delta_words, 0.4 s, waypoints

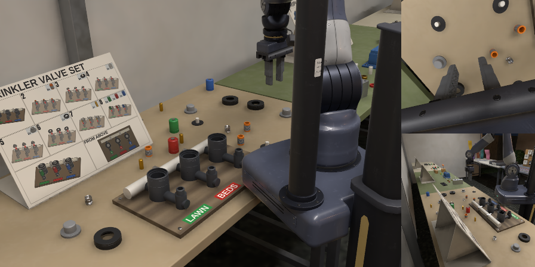R 198 478 1312, 1 100 0, -75 0 -66, 36. Base. Camera 646, -2 44 90, 100 5 0

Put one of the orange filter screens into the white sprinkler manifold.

R left 85 down 112 away 11 ccw 9 B500500500
